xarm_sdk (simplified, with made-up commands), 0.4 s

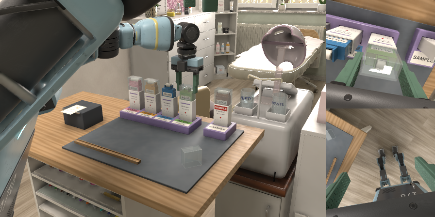R 431 32 506, 0 0 -100, 0 -100 0, 110. L 553 621 163, 0 0 -100, 73 -69 0, 58. Base. Camera 288 -479 534, 14 92 -37, 99 -17 -4
right.set_servo_cartesian([430.9, 32.5, 506.1, -180.0, -0.1, 0.0])
right.set_gripper_position(850)
left.set_servo_cartesian([552.8, 620.7, 163.0, 180.0, 0.0, 46.5])
left.set_gripper_position(446)
base.move(0.0, 0.0, 0.0)

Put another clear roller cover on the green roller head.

left.set_servo_cartesian([553.0, 620.8, 163.0, 180.0, -0.1, 46.6])
left.set_gripper_position(562)
base.move(0.0, 0.1, 0.0)
